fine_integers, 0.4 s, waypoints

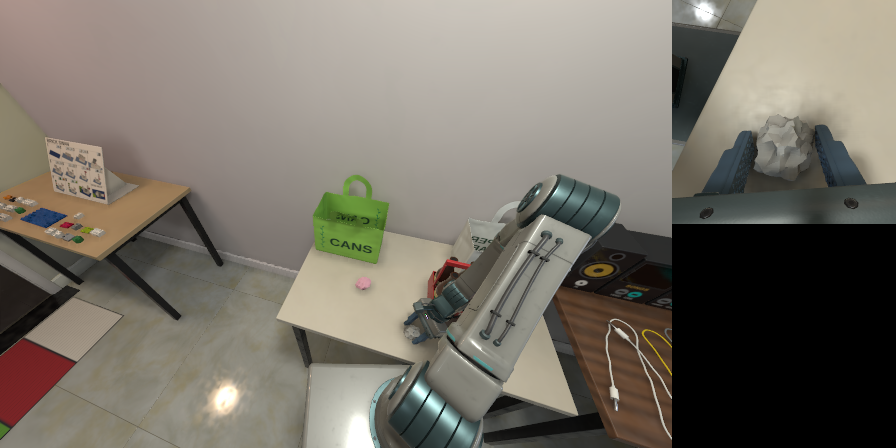R 309 -100 737, -10 40 -91, 97 24 0, 52. Base. Head 1 44. Camera 5 152 1528, 72 1 -69, 2 -100 0
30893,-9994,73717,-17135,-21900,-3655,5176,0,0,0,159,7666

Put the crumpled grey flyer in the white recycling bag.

30941,-10046,73967,-17152,-21932,-3625,3564,0,0,3,158,7666
